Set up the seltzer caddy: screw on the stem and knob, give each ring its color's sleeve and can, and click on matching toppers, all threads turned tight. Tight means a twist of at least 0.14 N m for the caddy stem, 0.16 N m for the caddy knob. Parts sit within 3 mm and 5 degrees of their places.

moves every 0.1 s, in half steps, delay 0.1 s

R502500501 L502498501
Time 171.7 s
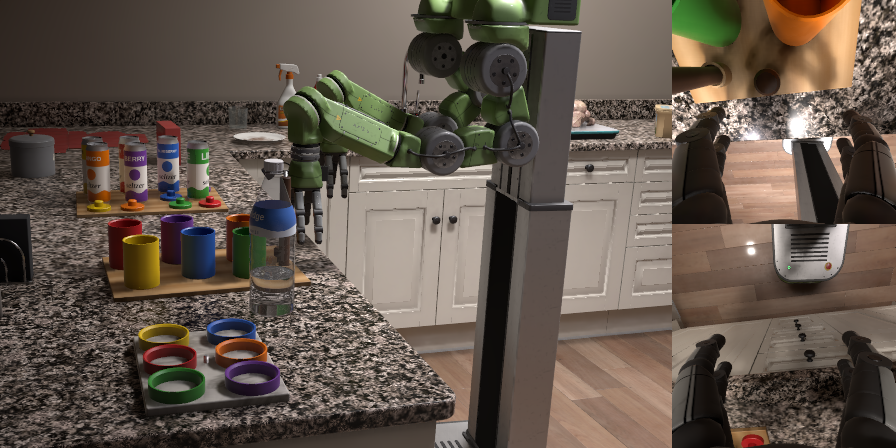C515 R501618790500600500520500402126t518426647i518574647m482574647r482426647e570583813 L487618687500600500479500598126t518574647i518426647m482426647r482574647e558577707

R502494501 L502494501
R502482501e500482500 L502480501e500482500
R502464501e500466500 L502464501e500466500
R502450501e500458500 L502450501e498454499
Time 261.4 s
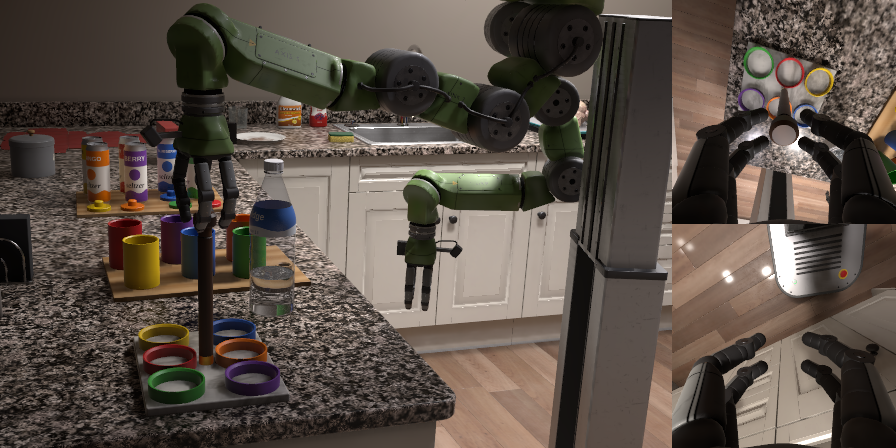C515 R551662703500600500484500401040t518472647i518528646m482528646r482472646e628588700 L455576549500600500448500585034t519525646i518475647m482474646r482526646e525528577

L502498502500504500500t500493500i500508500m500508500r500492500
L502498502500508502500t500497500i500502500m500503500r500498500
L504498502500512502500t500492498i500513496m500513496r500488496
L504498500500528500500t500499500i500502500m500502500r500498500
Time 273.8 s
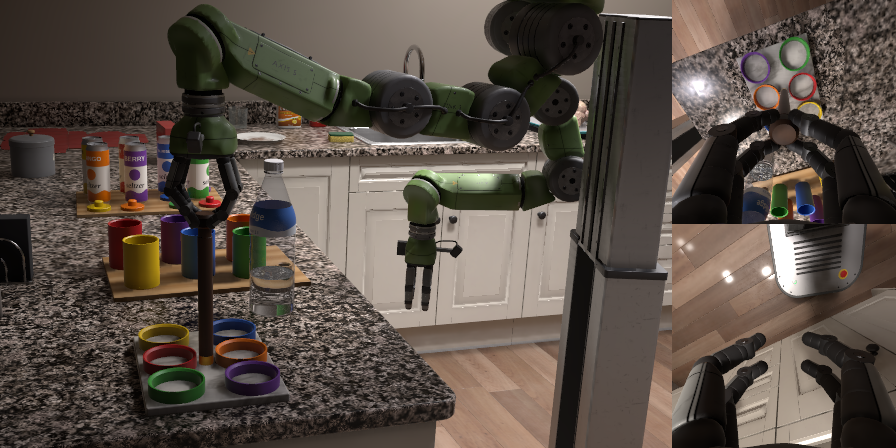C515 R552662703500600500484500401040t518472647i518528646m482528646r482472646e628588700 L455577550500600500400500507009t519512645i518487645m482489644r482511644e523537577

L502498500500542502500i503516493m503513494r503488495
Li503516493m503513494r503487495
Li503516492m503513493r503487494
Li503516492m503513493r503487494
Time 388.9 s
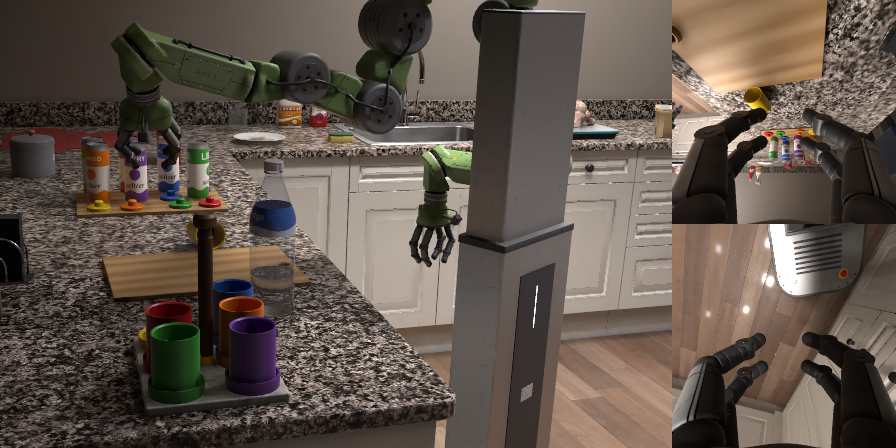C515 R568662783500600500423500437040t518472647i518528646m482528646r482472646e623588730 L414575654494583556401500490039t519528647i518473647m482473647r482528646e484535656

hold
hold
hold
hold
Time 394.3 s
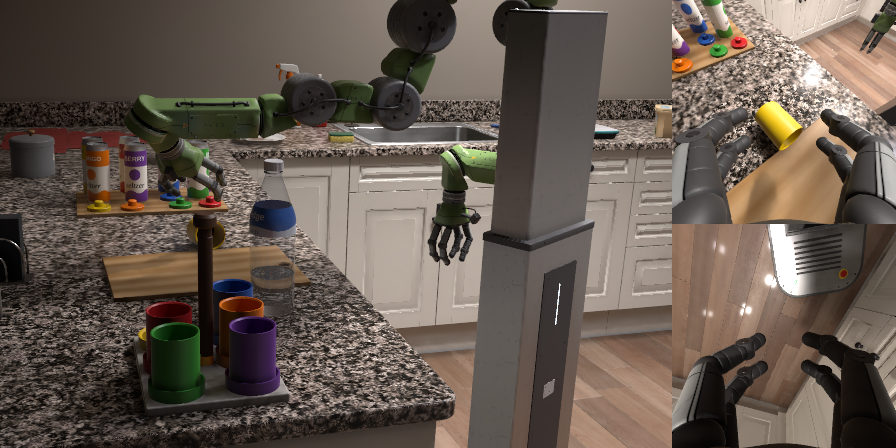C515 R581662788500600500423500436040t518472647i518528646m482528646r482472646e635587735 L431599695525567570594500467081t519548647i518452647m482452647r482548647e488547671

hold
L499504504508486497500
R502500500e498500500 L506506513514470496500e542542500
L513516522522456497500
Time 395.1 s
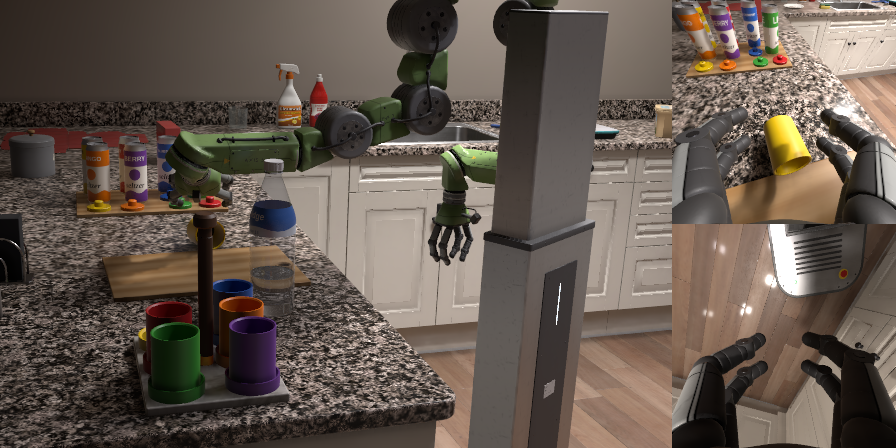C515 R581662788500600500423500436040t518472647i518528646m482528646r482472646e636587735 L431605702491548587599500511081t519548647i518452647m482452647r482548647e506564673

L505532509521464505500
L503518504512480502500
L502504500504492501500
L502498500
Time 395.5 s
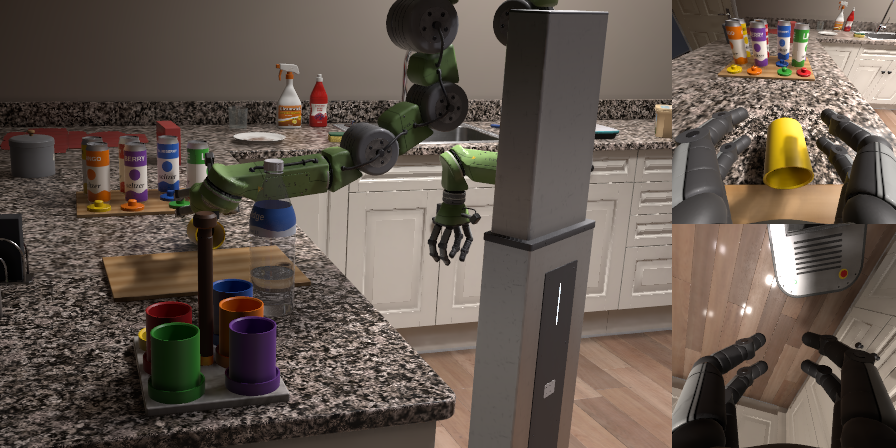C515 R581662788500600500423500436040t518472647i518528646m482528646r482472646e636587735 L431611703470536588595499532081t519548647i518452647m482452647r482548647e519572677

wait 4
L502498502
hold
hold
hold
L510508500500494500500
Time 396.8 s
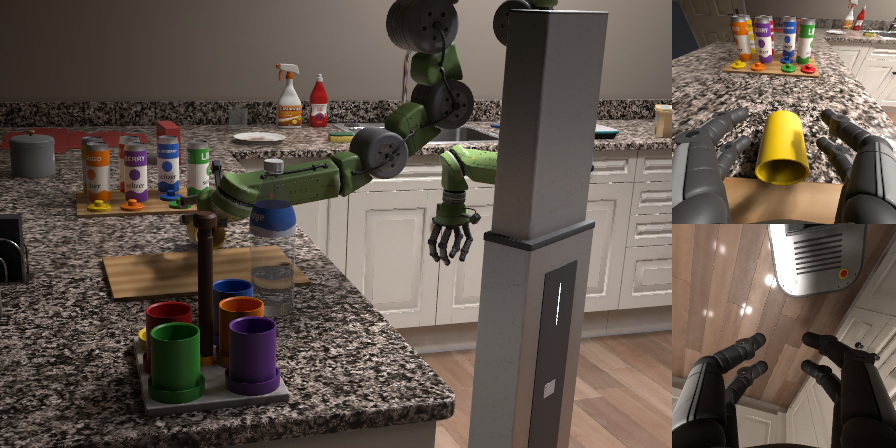C515 R581662788500600500423500436040t518472647i518528646m482528646r482472646e636587735 L434617704465536587593500537081t519548647i518452647m482452647r482548647e524575678

L500550500
L500540500
L502528500
L504514499
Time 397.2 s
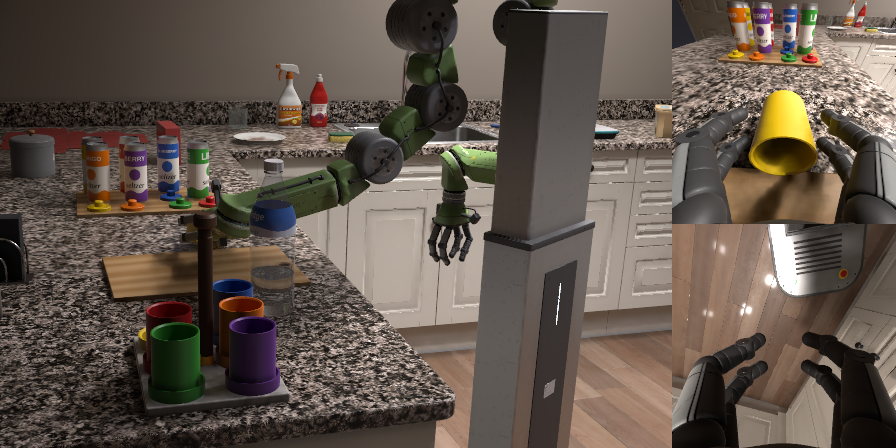C515 R581662788500600500423500436040t518472647i518528646m482528646r482472646e636587735 L433626704465536587593500537081t519548647i518452647m482452647r482548647e522577677

L502504500
hold
hold
Lt499497500i500503500m500503500r500497500
Lt499492500i500508500m500508500r500491500
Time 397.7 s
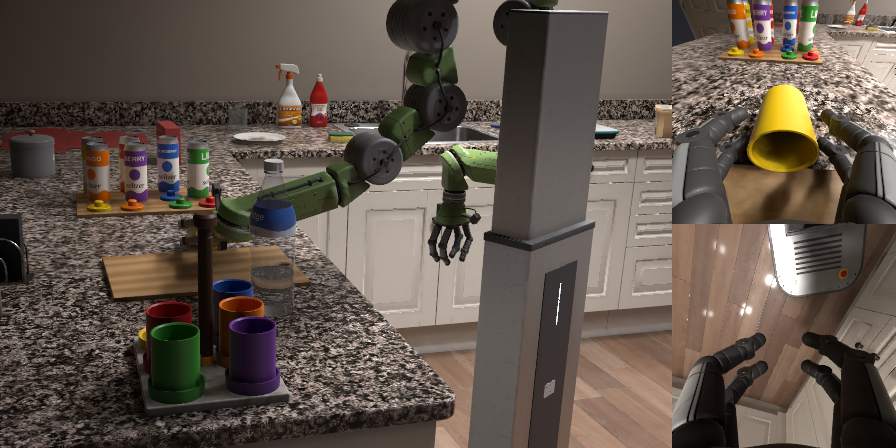C515 R581662788500600500423500436040t518472647i518528646m482528646r482472646e636587735 L433627704465536587593500537080t519548647i518452647m482452647r482548647e522577677

Lt500489500i500512500m500512500r500488500
Lt500491500i500512500m500512500r500488500
Lt500490500i500512500m500512500r500488500
Lt500499500i500502500m500502500r500498500
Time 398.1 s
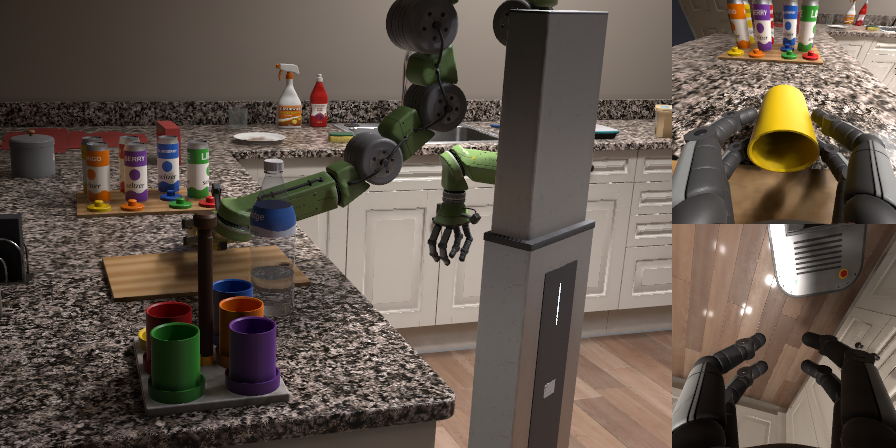C515 R581662788500600500423500436040t518472647i518528646m482528646r482472646e636587735 L433627704465536587593500537055t518536647i518465647m482465647r482535647e522577677

Lt500496499i500507499m500507499r500493499
Lt500491498i500513497m500513497r500486497
Lt500488497i500517496m500517496r500482496
hold
Lt500490498
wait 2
L502478502491498497500
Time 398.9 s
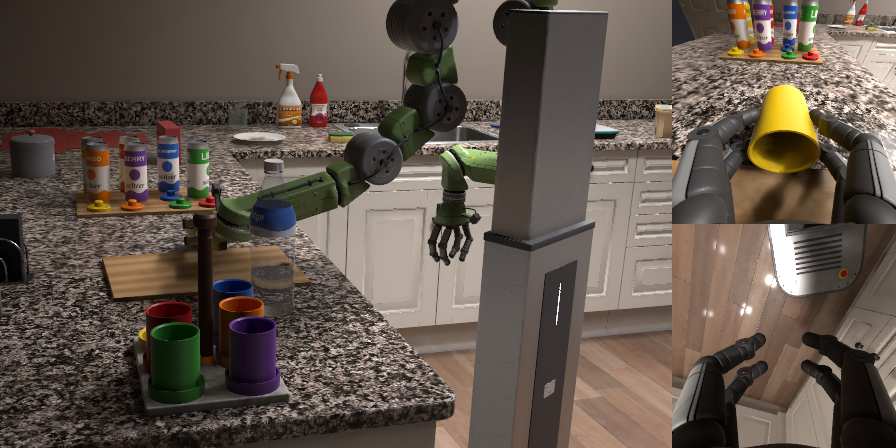C515 R581662788500600500423500436040t518472647i518528646m482528646r482472646e636587735 L433627703465536587593500537052t519534646i518466646m482466646r482534646e522577677

L502460502483498492500
L500458502474500490500
L501468504468502487500
L501474504466502487500
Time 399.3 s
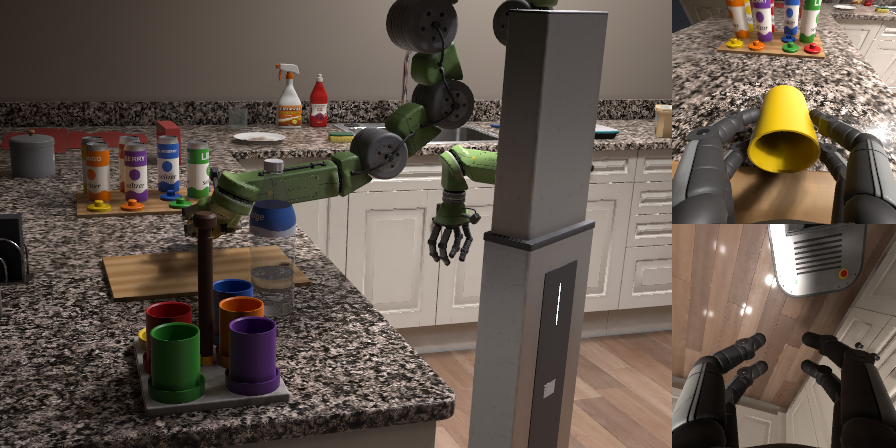C515 R581662788500600500423500436040t518472647i518528646m482528646r482472646e636587735 L433621704467550580593500538052t519534646i518466646m482466646r482534646e524575679

L499478504466500487500
L499480506465500485500
L499482506465500485500
L499482506463500485500
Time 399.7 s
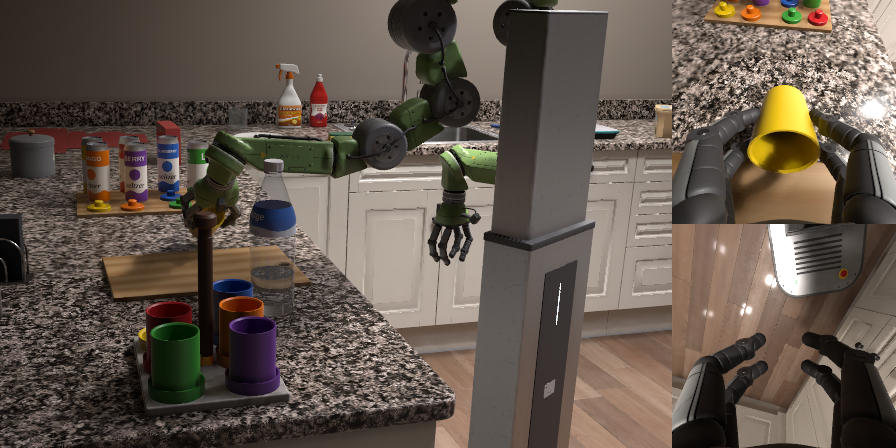C515 R581662788500600500423500436040t518472647i518528646m482528646r482472646e636587735 L433617704474572565593500537052t519534646i518466646m482466646r482534646e525570682

L499484506463500485500
L499484506466500487500
L499488508466500487500
L499490508465500485500
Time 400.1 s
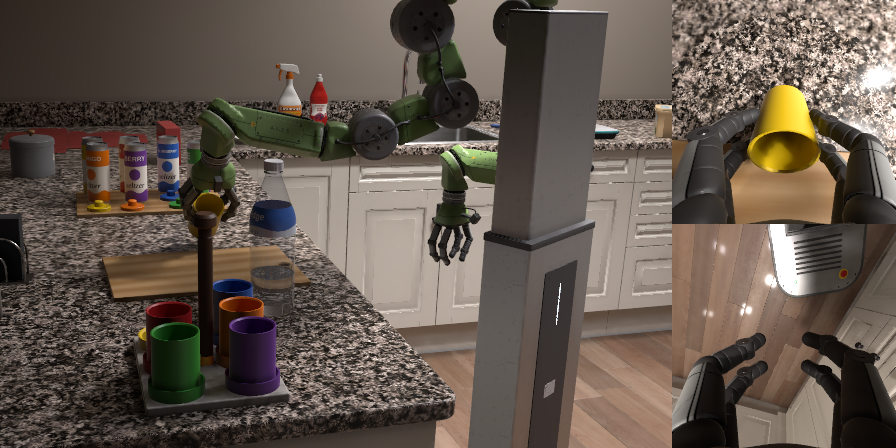C515 R581662788500600500423500436040t518472647i518528646m482528646r482472646e636587735 L433615705482588544593500538052t519534646i518466646m482466646r482534646e521566684

L499490508465500485500
L497492509465500485500
L497494509464500487500
L499498508464502487500
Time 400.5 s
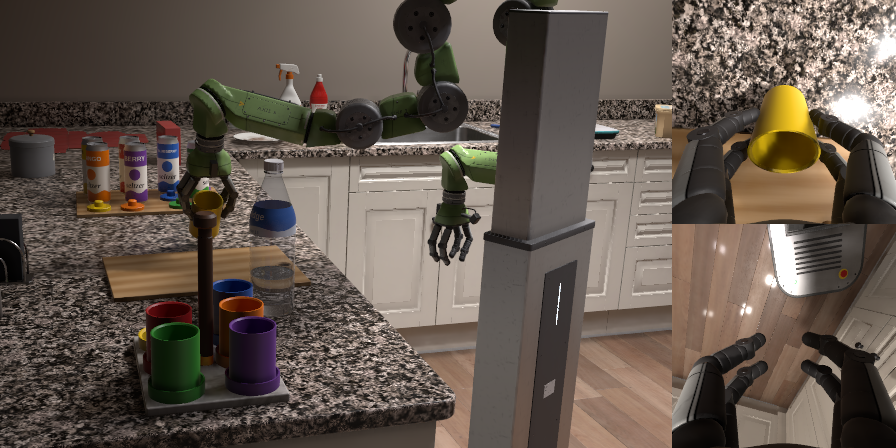C515 R581662788500600500423500436040t518472647i518528646m482528646r482472646e636587735 L432614706493598520593500538052t519534646i518466646m482466646r482534646e515561688

L499500508463500485500
L500500510465500485500
L500502510465500485500
L499504508466500487500
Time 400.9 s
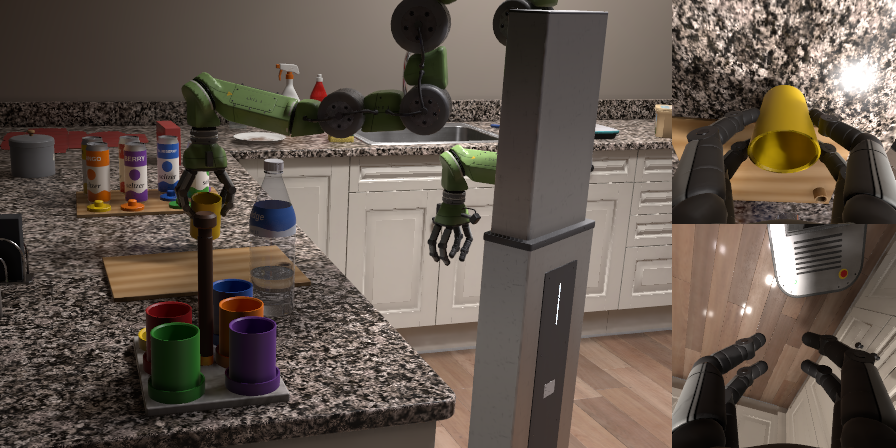C515 R581662788500600500423500436040t518472647i518528646m482528646r482472646e636587735 L432615707505599490593499538052t519534646i518466646m482466646r482534646e504556696

L497506509466500487500
L499506508470500488500
L501504506476500491500
L503500504487500496500
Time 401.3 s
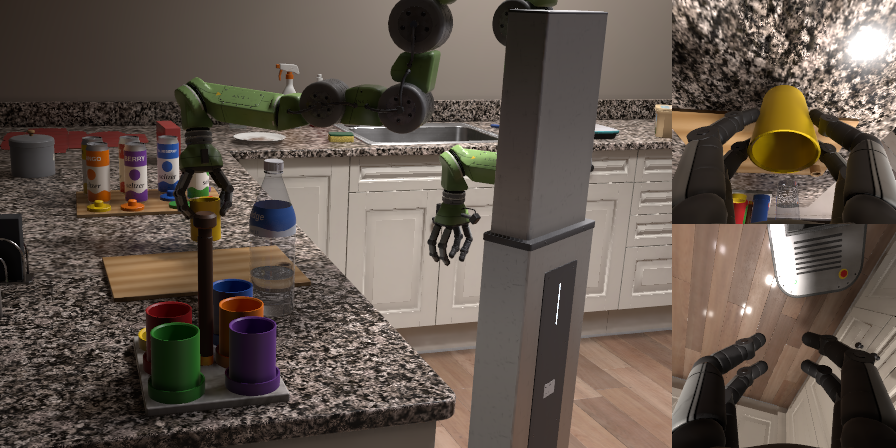C515 R581662788500600500423500436040t518472647i518528646m482528646r482472646e636587735 L431616708513595471593499538052t519534646i518466646m482466646r482534646e497553701

hold
hold
L504498497500500500500
hold
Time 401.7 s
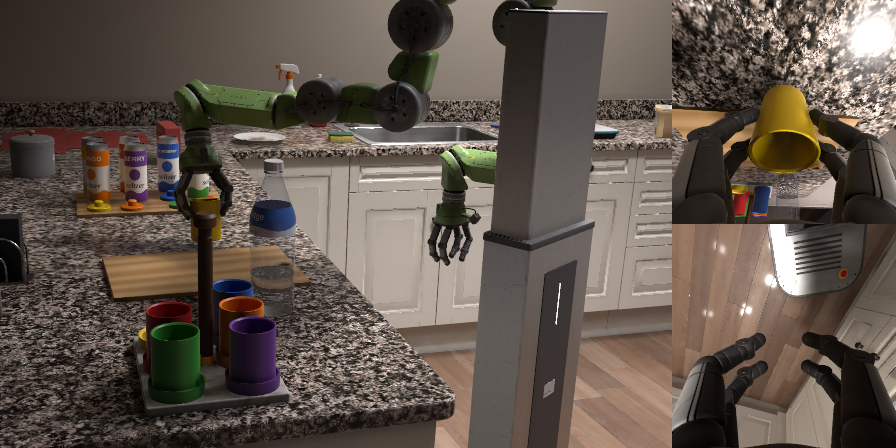C515 R581662788500600500423500436040t518472647i518528646m482528646r482472646e636587735 L432616708514593467593500538052t519534646i518466646m482466646r482534646e496552703

L500496500
L496476503
L491450505502500502500
L481426509507500503500e486466502
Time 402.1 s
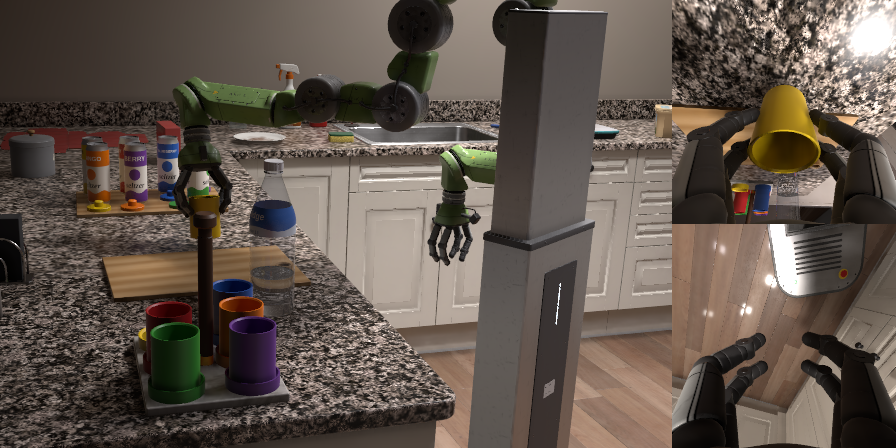C515 R581662788500600500423500436040t518472647i518528646m482528646r482472646e636587735 L431613708514593467593500538052t519534646i518466646m482466646r482534646e495551704

L473412512507500503500e476464504
L470406515507500503500e469458509
L468408519e465452511
L468410519504500501500e465446511
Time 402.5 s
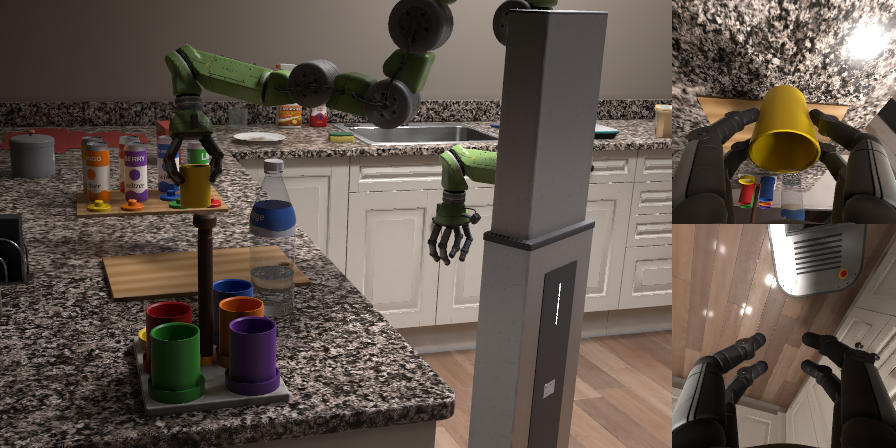C515 R581662788500600500423500436040t518472647i518528646m482528646r482472646e636587735 L425596711512595471593500538052t519534646i518466646m482466646r482534646e491543704

Re498498500 L472416518504502501500e469446511
L482434513504500501500e479462507
L491458507502500502500e484478504
L498478502e494488503
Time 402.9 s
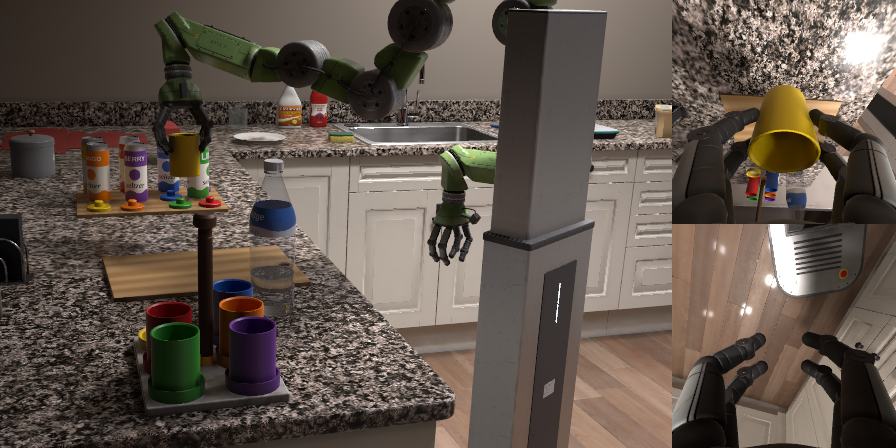C515 R581663788500600500423500436040t518472647i518528646m482528646r482472646e636586735 L419581715511596474593500537052t519534646i518466646m482466646r482534646e485533707

Le498494500
hold
hold
B498501501
B494507505
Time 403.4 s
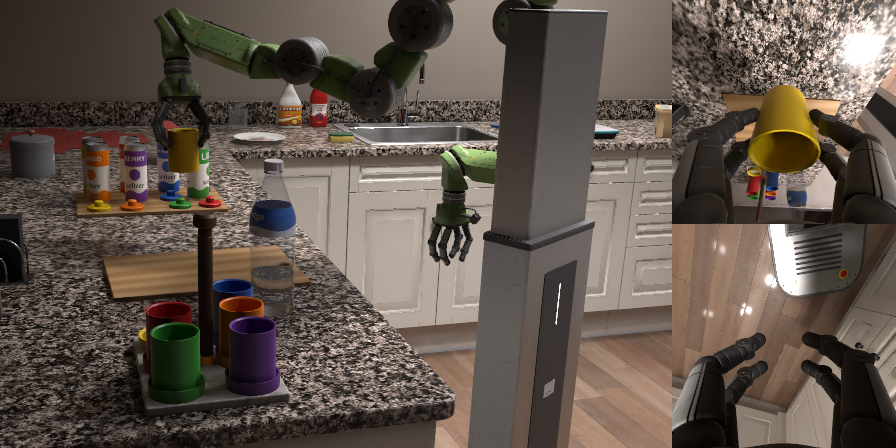C515 R581662788500600500423500436040t518472647i518528646m482528646r482472646e636586735 L419579715511596474593500537052t519534646i518466646m482466646r482534646e484532707

L504496497 B487515511
B479524517
B472531522
B467537526
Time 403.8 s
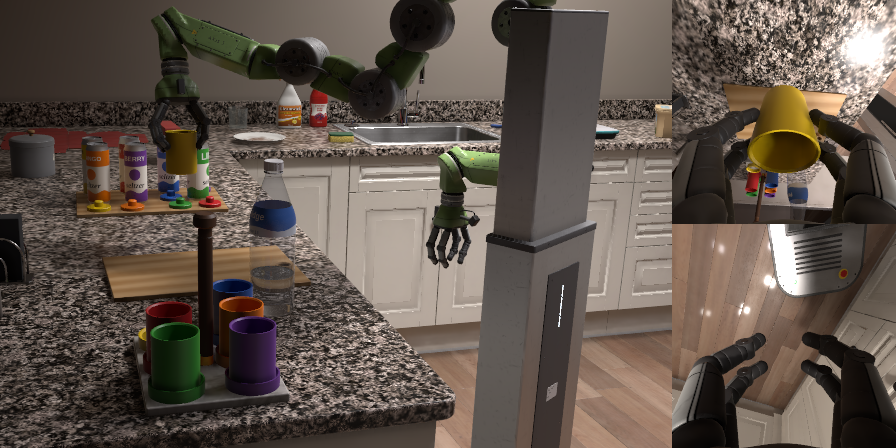C515 R578663781500600500425500434040t518472647i518528646m482528646r482472646e635586729 L419579705511596474592500540052t519534646i518466646m482466646r482534646e485532696

B462542530
B458546533
B455549536
B453551537
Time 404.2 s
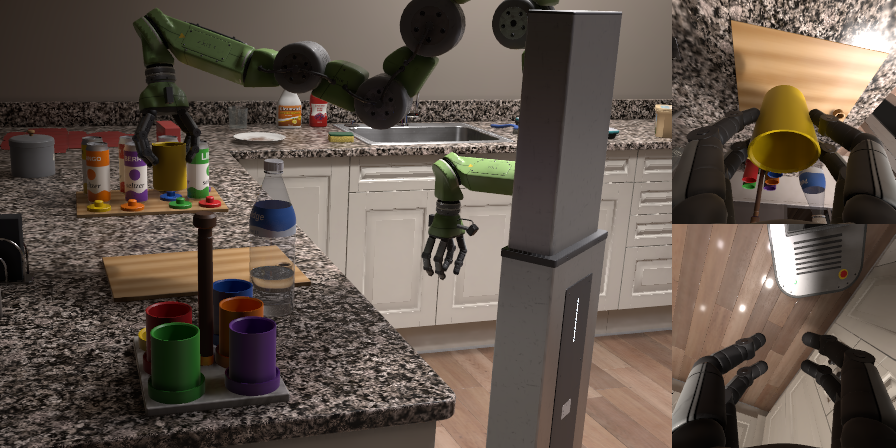C515 R572662751500600500432500427040t518472647i518528646m482528646r482472646e633586703 L420579659514596476587500549052t519534646i518466646m482466646r482534646e487532654

B453551537
B454550536
B456548535
B459545533
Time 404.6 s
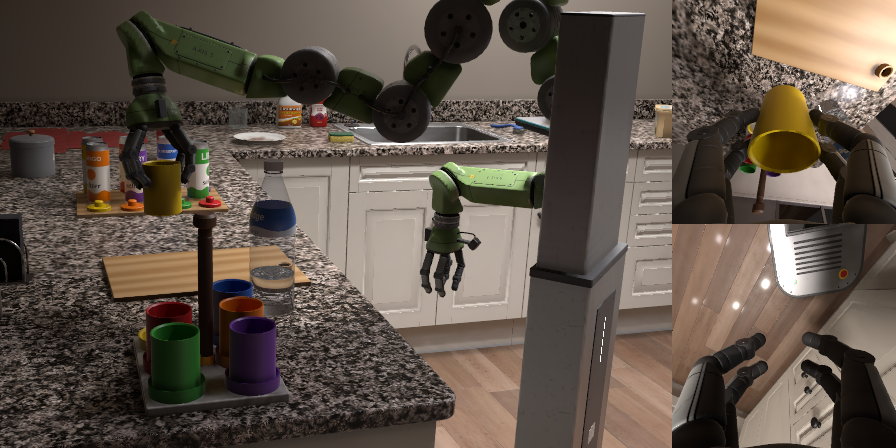C515 R568662724500600501439500420040t518472647i518528646m482528646r482472646e633586685 L426579617516596477582500557052t519534646i518466646m482466646r482534646e492532624

B463540529
B468535525
B475528520
B482521515
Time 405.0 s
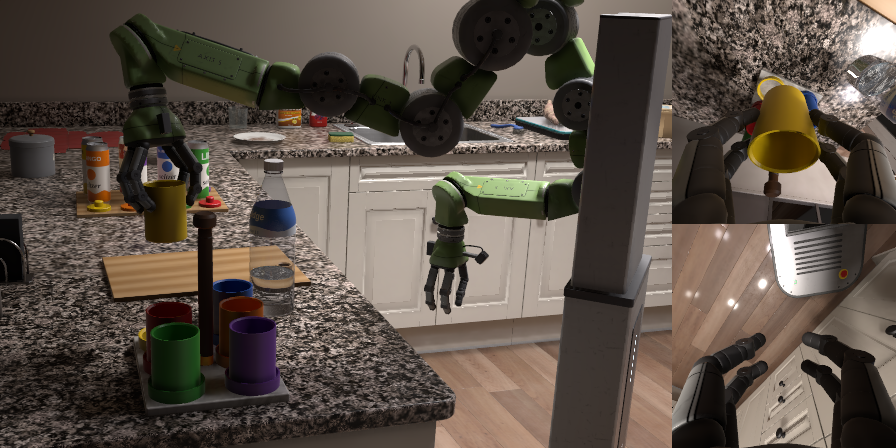C515 R567662696500600501447501415040t518472647i518528646m482528646r482472646e636586662 L436579576518596479577500564052t519534646i518466646m482466646r482534646e501531587

B489513509
hold
hold
hold
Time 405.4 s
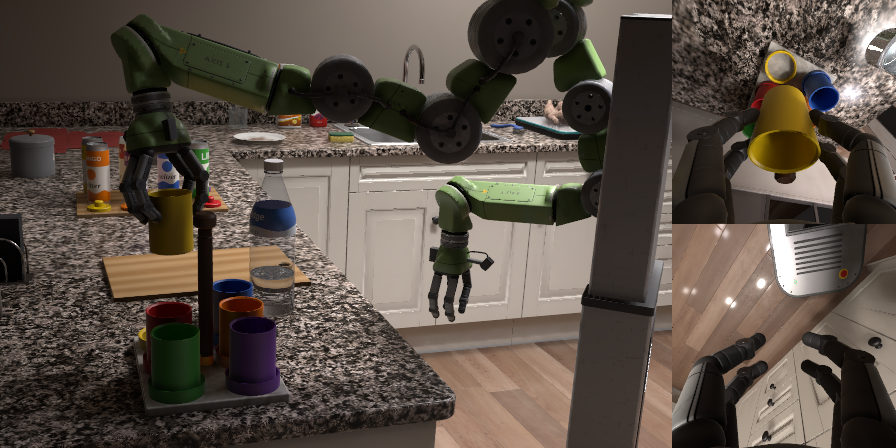C515 R567662689500600501449501414040t518472647i518528646m482528646r482472646e636586658 L439579566518596480575500566052t519534646i518466646m482466646r482534646e503531581

hold
hold
hold
hold
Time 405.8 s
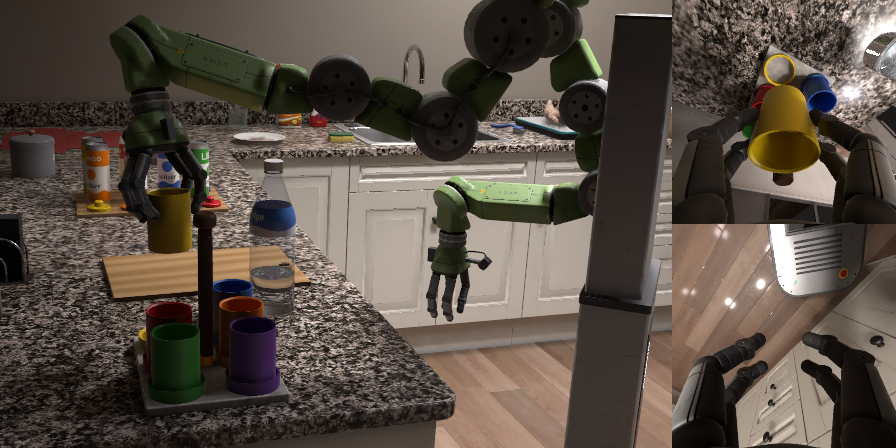C515 R567663690500600500449500414040t518472647i518528646m482528646r482472646e636586658 L438579568519596479575500566052t519534646i518466646m482466646r482534646e503532581

hold
hold
hold
L500520502
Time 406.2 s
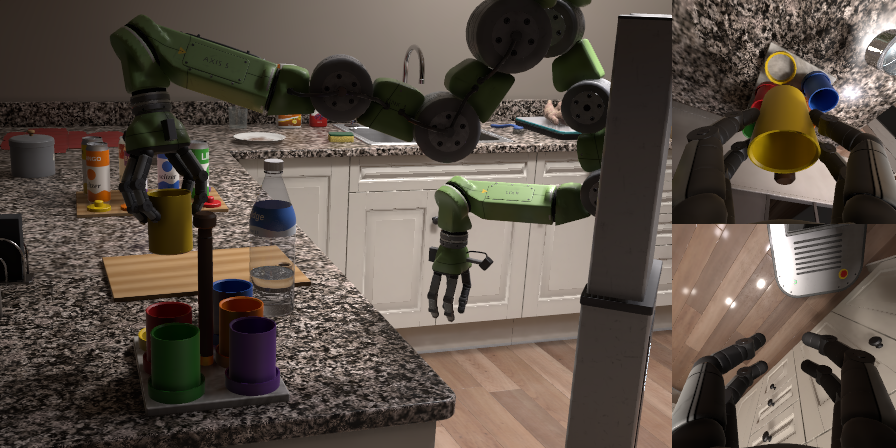C515 R567662689500600500449500414040t518472647i518528646m482528646r482472646e636586658 L438579567519596479575500566052t519534646i518466646m482466646r482534646e503532581

L500544500
L498558498
L496560499502500502500
L496560501
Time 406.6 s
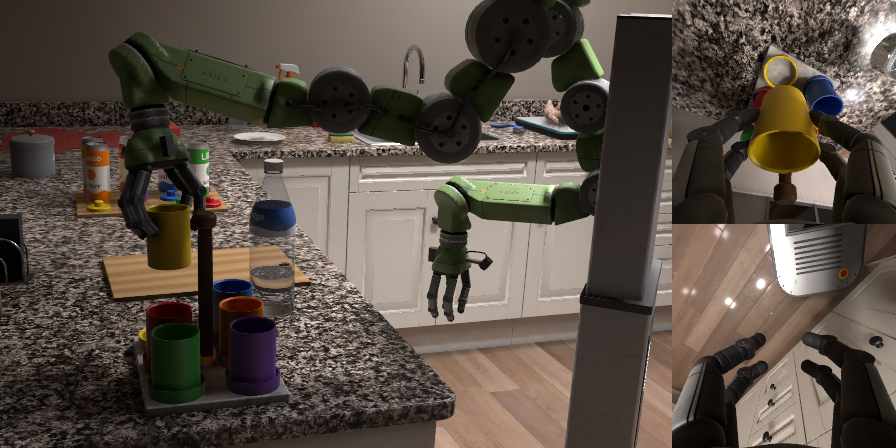C515 R567662690500600500449500414040t518472647i518528646m482528646r482472646e636586658 L437589567519596479575500566052t519534646i518466646m482466646r482534646e502540581

L498560502502500502500
L498558502
L496558501
L496554501502500502500
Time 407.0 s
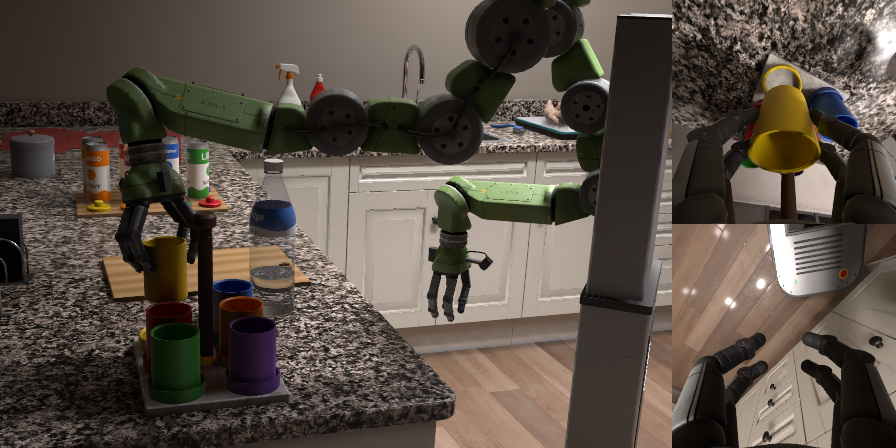C515 R567662689500600500449500414040t518472647i518528646m482528646r482472646e636586658 L436600567518596480575500566052t519534646i518466646m482466646r482534646e502546581

L498546500
L500526500
hold
hold
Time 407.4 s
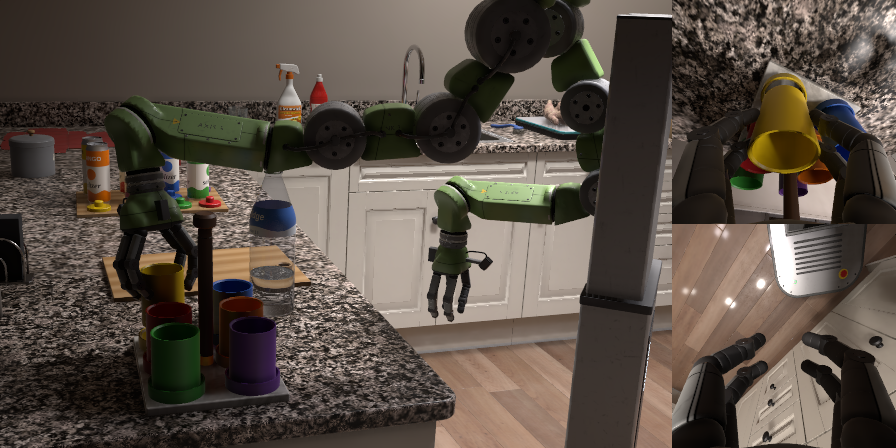C515 R567662689500600500449500414040t518472647i518528646m482528646r482472646e636586658 L435610567517597481575500566052t519534646i518466646m482466646r482534646e501550581

hold
hold
hold
L502496498
hold
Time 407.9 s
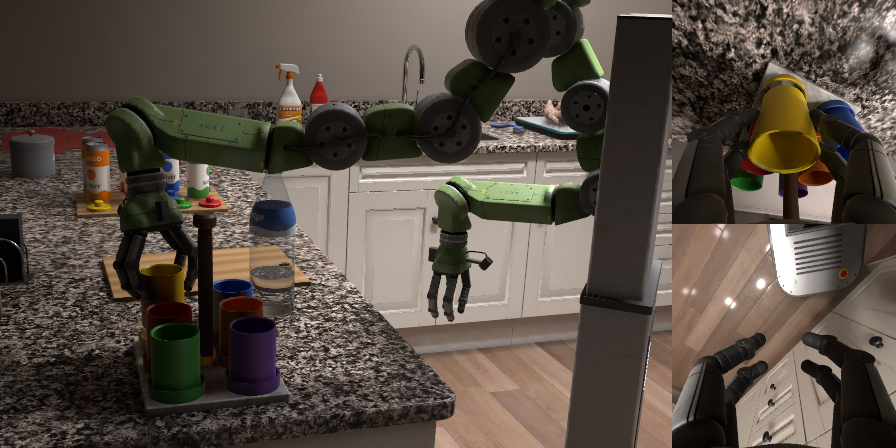C515 R567662689500600500449500414040t518472647i518528646m482528646r482472646e636586658 L435610567517597481575500566052t519534646i518466646m482466646r482534646e502550581

hold
hold
L506518501
L506538499
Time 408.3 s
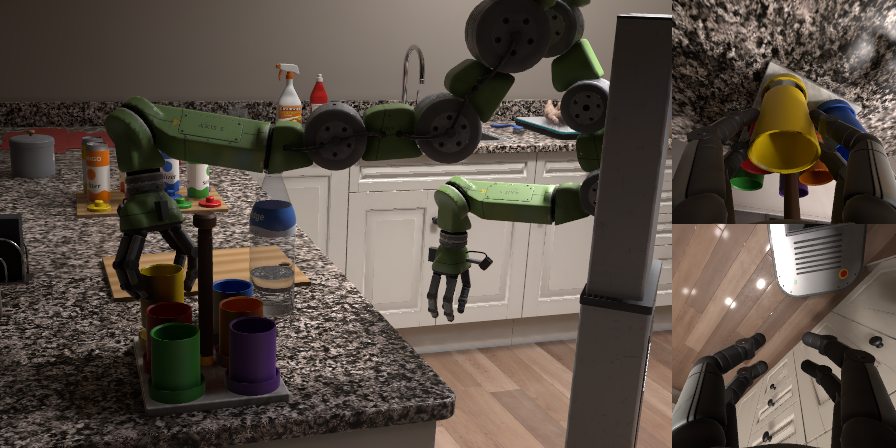C515 R567662689500600500449500414040t518472647i518528646m482528646r482472646e636586658 L435610567517597481575500566052t519534646i518466646m482466646r482534646e502550580

L504542499i501516497m501516497r501483496
L502530500i501516497m501516497r501483496
L504518501i501516497m501516497r501484497
Li501516497m501516497r501484497
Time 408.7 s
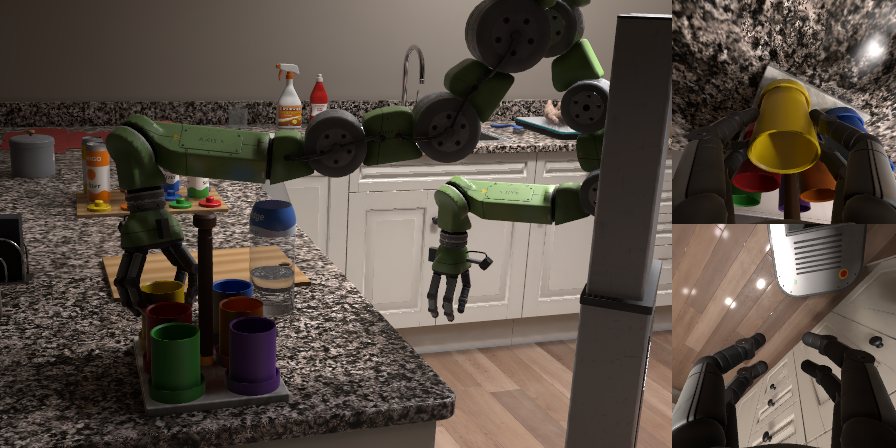C515 R567662689500600500449500414040t518472647i518528646m482528646r482472646e636586658 L435618567517597481575500566052t519534646i518466646m482466646r482534646e502553580

L504500501i501516497m501516497r501484497
Li501516497m501516497r501483497
Lt500493499i501512498m501512498r501487498
Lt500498500i500504500m500504500r500496500
Lt500501500i500499500m500499500r500501500
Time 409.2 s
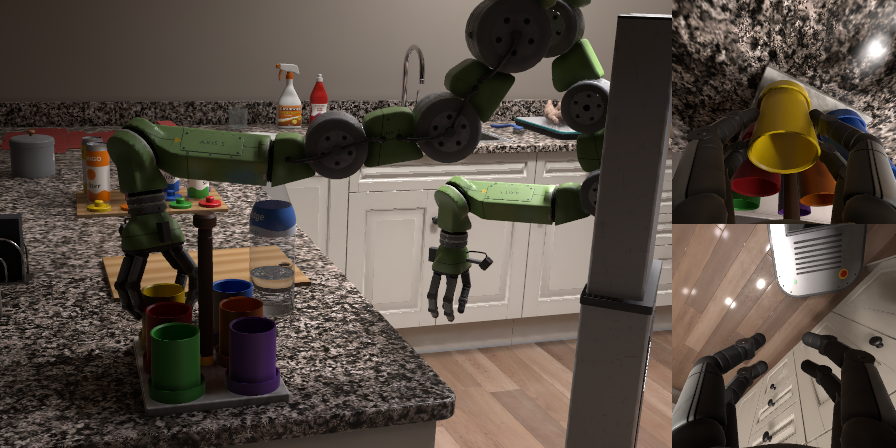C515 R567662689500600500449500414040t518472647i518528646m482528646r482472646e636586658 L435618567517597481575500566052t519534646i518466646m482466646r482534646e502554580

Lt500501500i500499500m500499500r500501500
Lt500502500i500498500m500498500r500501500
L502500500t500502500i500498500m500498500r500502500
Lt500505500i500494500m500494500r500506500
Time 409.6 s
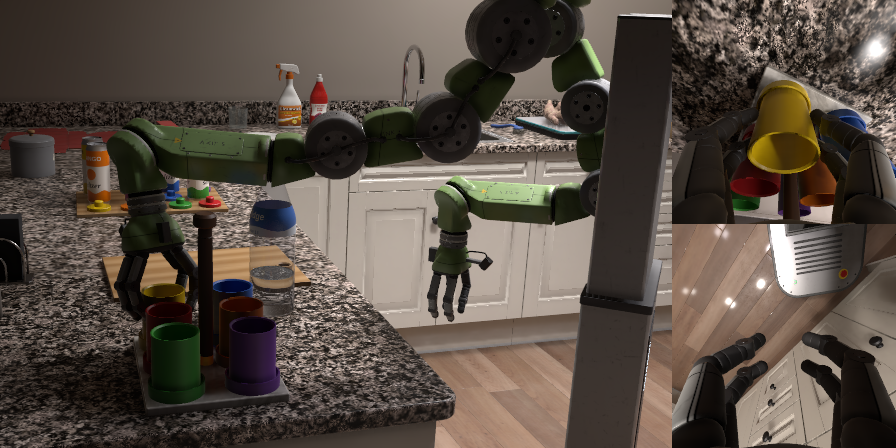C515 R567662690500600500449500414040t518472647i518528646m482528646r482472646e636586658 L435619567517597481575500566057t519537647i518464646m482463647r482536647e502554580

Lt500506500i500494500m500494500r500507500
Lr500505500
hold
hold
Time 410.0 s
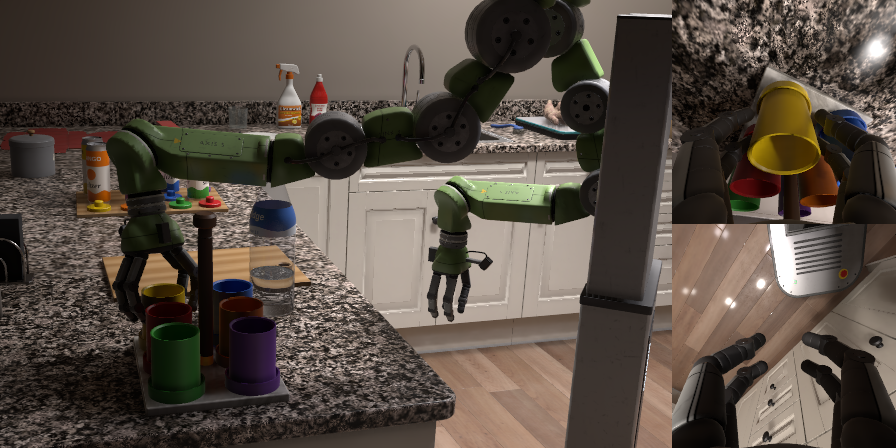C515 R567662689500600500449500414040t518472647i518528646m482528646r482472646e636586658 L435619567517597481575500566069t519542647i518458646m482458647r482542647e502554580

hold
L504470501t500499500i500501500m500501500r500499500
L504440499500502500500t500491499i500513499m500513499r500488499
L509418494504516503500t500498500i500502500m500502500r500498500
L517410487506534503500t500495500i500507500m500507500r500493500
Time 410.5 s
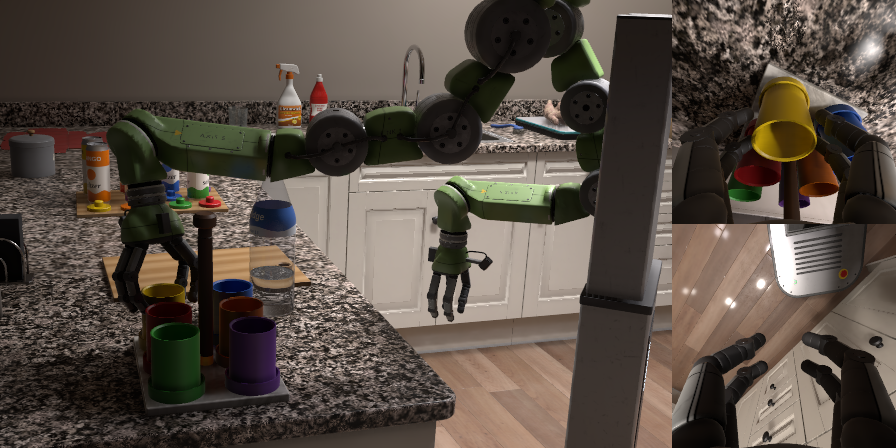C515 R567662689500600500449500414040t518472647i518528646m482528646r482472646e636586658 L435613566517597481575500566063t519540646i518461646m482461646r482540647e502552580

L518400493511548506500t500500501i500498500m500498500r500502500
L511394506519558510500r500501500
Re498502500 L494402529525568507500t500501500e513450494
Re496502499 L478412551527574505500e492434498
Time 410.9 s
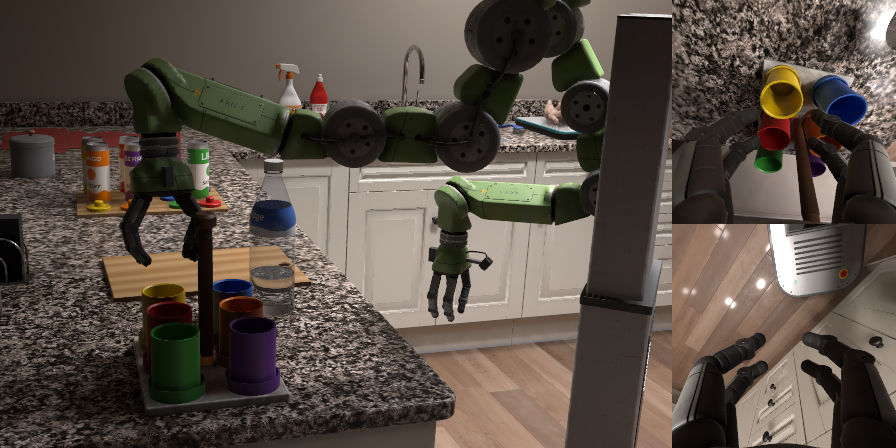C515 R567662689500600500449500414040t518472647i518528646m482528646r482472646e636586658 L438593566506599485592500539058t519537647i518463646m482463646r482537646e509548579

Re500500500 L460422568526576501500e470426506
L450430572521576498500
L435436565511576498500
L422442556502574502500
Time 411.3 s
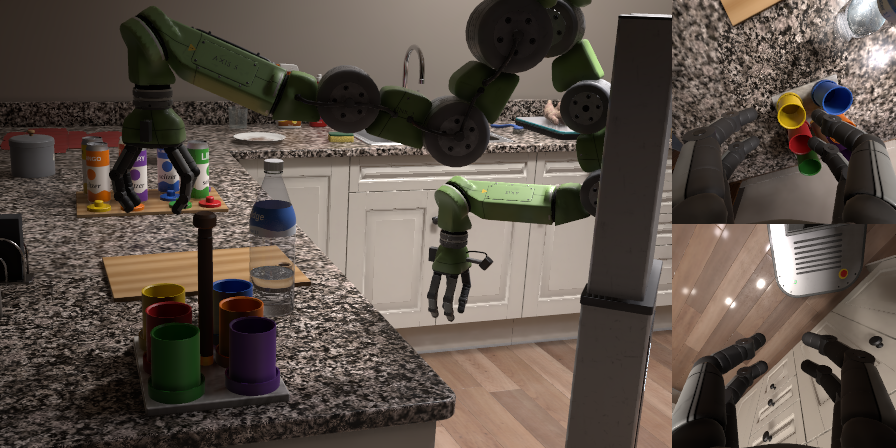C515 R567662690500600500449500414040t518472647i518528646m482528646r482472646e636586658 L430577578501600502599499485060t519538647i518462646m482462646r482538646e504534580

L415450551491570506500
L412458554483570513500
L415468563482572521500
L417480570481572525500
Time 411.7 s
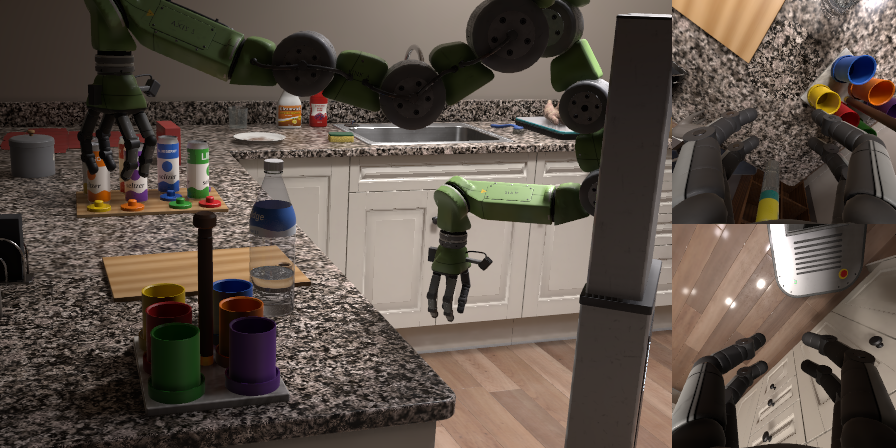C515 R567662689500600500449500414040t518472647i518528646m482528646r482472646e636586658 L412566590499600497578499437060t519538647i518462646m482462646r482538646e488522587

L426502567485570524500
L437524561490564520500
L460544539495552515500
L480550519498538512500
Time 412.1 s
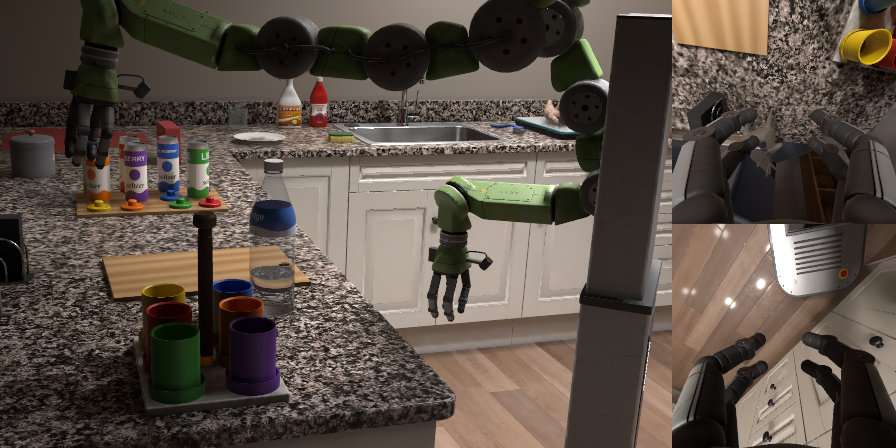C515 R567662690500600500449500414040t518472647i518528646m482528646r482472646e637586658 L396566603482598492538500407060t519538647i518462646m482462646r482538646e483517596

L493536505499520506500
hold
L502500500502502502500
hold
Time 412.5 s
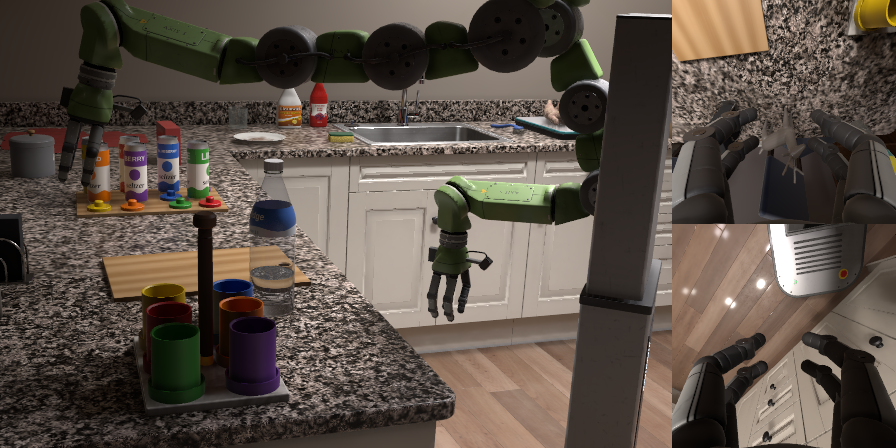C515 R567662689500600500449500414040t518472647i518528646m482528646r482472646e637586658 L392573606476597495520500402060t519538647i518462646m482462646r482538646e483522596

hold
hold
L504498499
B501499500
